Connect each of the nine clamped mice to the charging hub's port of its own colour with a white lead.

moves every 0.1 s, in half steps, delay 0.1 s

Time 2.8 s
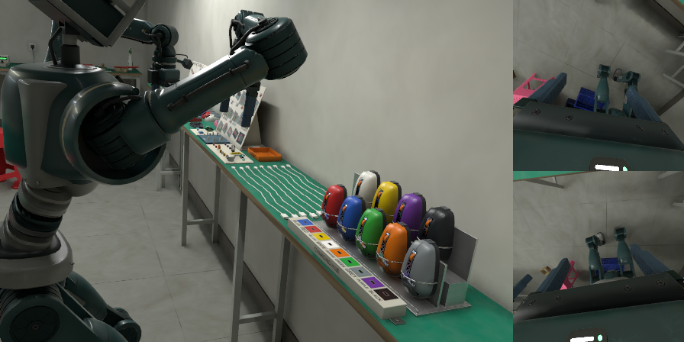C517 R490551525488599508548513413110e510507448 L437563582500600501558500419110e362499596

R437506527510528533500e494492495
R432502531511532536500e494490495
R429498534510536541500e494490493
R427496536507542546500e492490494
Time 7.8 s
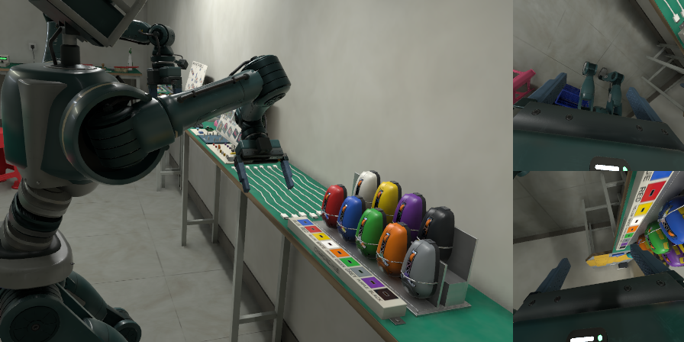C517 R516592517531571436590500543110e507523484 L439562581511599488572484432110e357502596

L530480487455446474500e456532505
R500500500 L537472491446440472500e454540505
L541462496438434473500e452548506
L544450501427430472500e452556508
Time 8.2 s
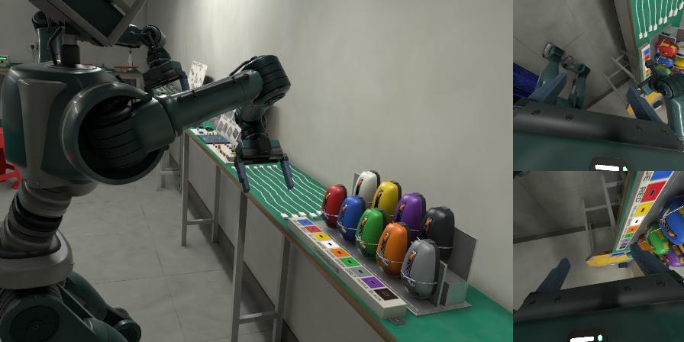C517 R516592517530571436590500543110e507523484 L445558578537587469585454473110e348508597

L547440511417430473500e455562509
L547432526407428475500e459568510
L546428543395430477500e462578511
L542430556385432478500e470586513
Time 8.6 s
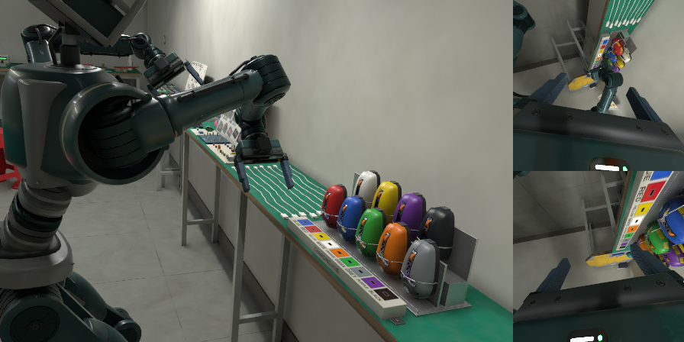C517 R516591517531571436590500543110e507523484 L454547581572553456569444546110e339520599

L538436570373438481500
L534450580366446486500
L534472588357452488500
L537498589352458492500
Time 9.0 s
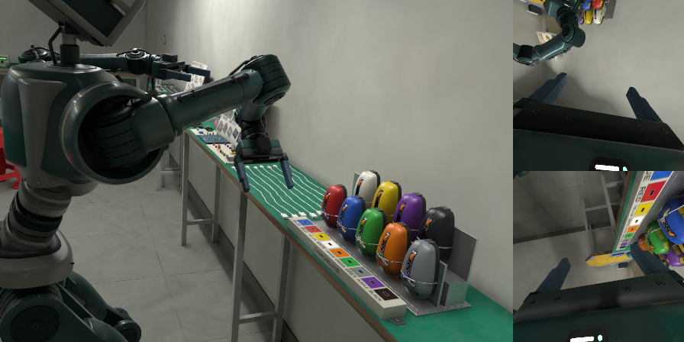C517 R516591517531571436590500543110e507523484 L462534595595505470530506595110e335538601

L545530581347468498500
L554558561347476504500
L566586533348480510500e565584522
L573612501358484519500e577570521
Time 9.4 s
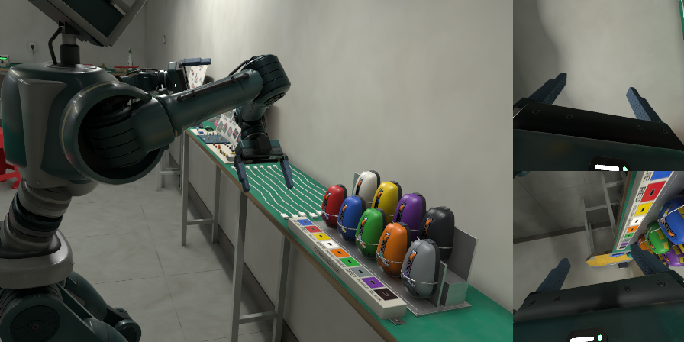C517 R516592517531571436590500543110e507523484 L470538611599487504511590543110e341557606

L576628469373486529500e585556520
L571638443395488540500e591536519
L558638428423490550500e592518516
L539632428450492557500e588504514
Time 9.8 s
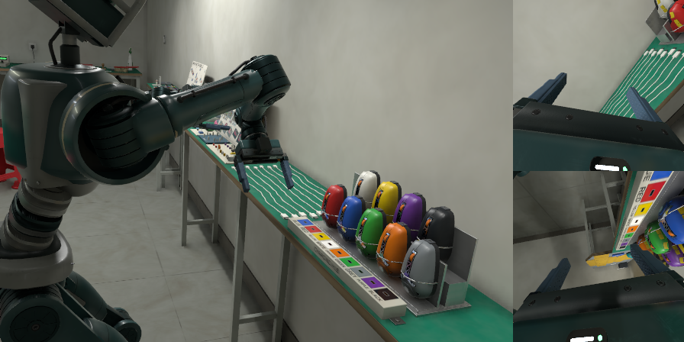C517 R516592517531571436590500543110e507523484 L485564607597515517494588454110e359569610

L521630431475496562500e585488512
L504620444496502564500e580478510
L488608460509506564500e573470507
L473596473517508564500e565458508
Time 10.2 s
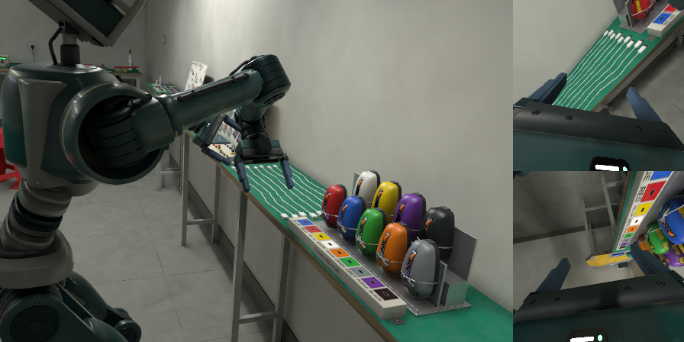C517 R516591517531571436590500543110e507523484 L490591593581557513464566434110e376568613

L461582487523508562500e562452505
L451568502526508561500e558454499
L443554513530506560500e557454496
L438540525532506557500e549446496
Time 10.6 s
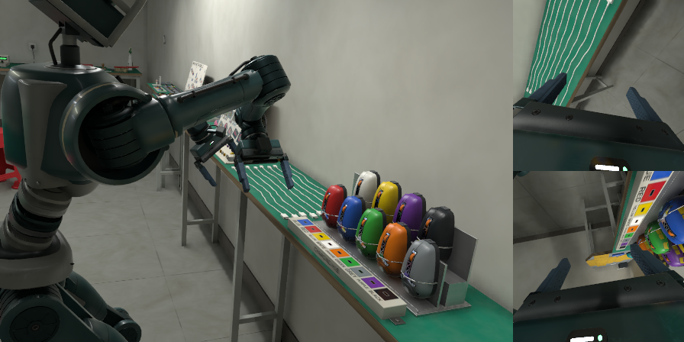C517 R516591517531571436590500543110e507523484 L483608589550584519434552445110e389559613

L437526533531504555500e548448492
Re500500500 L437512540530500552500e539448491
L439498541529500548500e535448490
L440488545528498544500e528450490
